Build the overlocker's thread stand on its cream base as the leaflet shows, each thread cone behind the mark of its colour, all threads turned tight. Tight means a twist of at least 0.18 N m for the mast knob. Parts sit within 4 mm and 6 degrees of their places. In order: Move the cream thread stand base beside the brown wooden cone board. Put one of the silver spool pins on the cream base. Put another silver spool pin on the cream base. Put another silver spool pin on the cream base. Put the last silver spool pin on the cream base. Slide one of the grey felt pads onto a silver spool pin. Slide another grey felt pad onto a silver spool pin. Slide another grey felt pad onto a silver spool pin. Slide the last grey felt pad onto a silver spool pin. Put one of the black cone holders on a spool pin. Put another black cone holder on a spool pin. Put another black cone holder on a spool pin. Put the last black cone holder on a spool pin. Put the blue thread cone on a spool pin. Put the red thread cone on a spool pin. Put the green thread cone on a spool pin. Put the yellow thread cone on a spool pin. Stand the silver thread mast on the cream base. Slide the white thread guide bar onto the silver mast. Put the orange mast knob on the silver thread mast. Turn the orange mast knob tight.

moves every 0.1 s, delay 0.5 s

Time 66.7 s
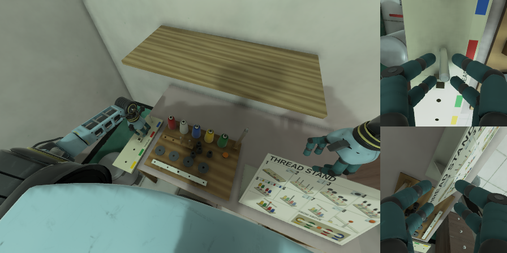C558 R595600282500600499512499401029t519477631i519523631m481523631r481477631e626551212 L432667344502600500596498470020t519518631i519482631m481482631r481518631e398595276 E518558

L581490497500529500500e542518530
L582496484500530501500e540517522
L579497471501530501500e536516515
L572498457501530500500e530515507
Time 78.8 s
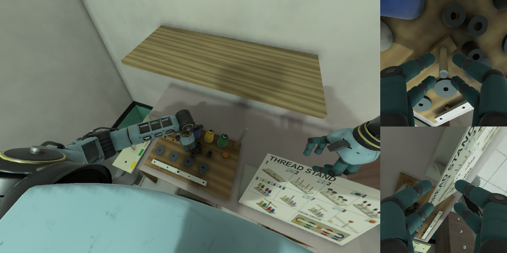C558 R595600282500600499512499401029t519477631i519523631m481523631r481477631e626551212 L494668323500600500547500411022t519519631i519481631m481481631r481519631e425603292 E518558

Lt500495500i500505500m500504500r500496500
Lt500495500i500505500m500504500r500496500
Lt500495500i500505500m500504500r500496500
Lt500499500i500502500m500504500r500496500
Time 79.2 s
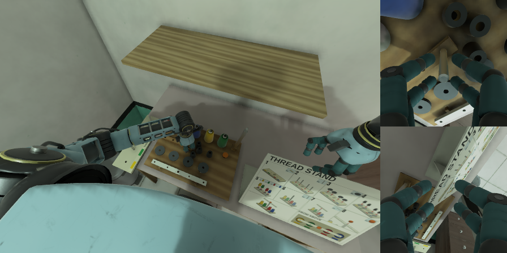C558 R595600282500600499512499401029t519477631i519523631m481523631r481477631e626551212 L494668323500600500547500411016t519516631i519483631m481483631r481516631e425603292 E518558

Lt500501500i500500499m500504501r500496501
Li500500499m500504500r500496500
Lm500504500r500495500
Lt500499500r500497500
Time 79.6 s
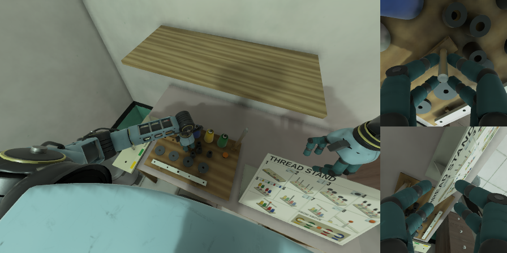C558 R595600282500600499512499401029t519477631i519523631m481523631r481477631e626551212 L494668323500600500547500411007t519511631i519487632m481488631r481511631e425603292 E518558

Lt500495498i500506498m500505498r500495498
Lt500492497i500511496m500509495r500491495
hold
Lm500508496
hold
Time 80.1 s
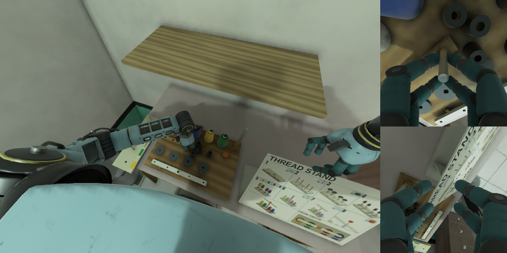C558 R595600282500600499512499401029t519477631i519523631m481523631r481477631e626551212 L494668323500600500547500411009t519512631i519487631m481492631r481507631e425603292 E518558

hold
L499484499e499499500
L496470498500498500500
L481461494500492500500
L462463488500483500500
L441476482500474500500
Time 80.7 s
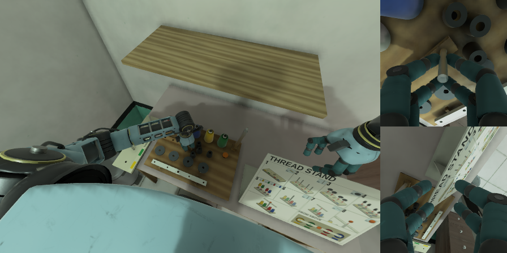C558 R595600282500600499512499401029t519477631i519523631m481523631r481477631e626551212 L494668323500600500547500411005t519510631i519488631m481494630r481506630e425603292 E518558

L425489477499468500500
L416499474499464500500e429467463
L413504473499462501500
L412506472499461501500
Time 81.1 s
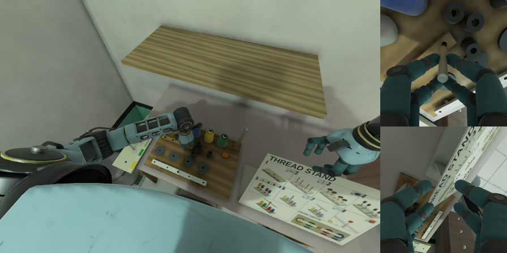C559 R595600282500600499512499401029t519477631i519523631m481523631r481477631e626551212 L490659322501600500552500415005t519510631i519488631m481494630r481506630e420601291 E518558

L412506472500461501500
L412506472500461501500
L414505472500462501500
L416505473499463501500
